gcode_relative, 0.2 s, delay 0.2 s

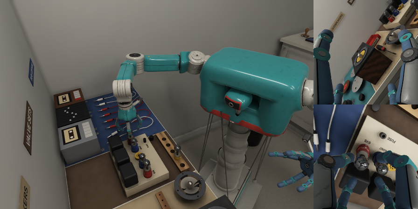R 505 -336 150, -1 0 -100, 69 73 -1, 52, tips 0 -34 123, 33 0 123, 0 31 123, -32 0 123. L 377 256 197, 72 -69 -7, -69 -71 -11, 126, tips 0 73 123, 73 0 123, 0 -73 123, -73 0 123. Base. Camera 942 219 783, -61 -53 -59, -63 77 -5

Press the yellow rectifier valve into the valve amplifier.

T1 G91 G1 X-16.3 Y43.5 Z-2.7 A2.8 B-7.3 C-7.6 S57.3
T1 M100 (middle) 0.0 1.2 -0.4
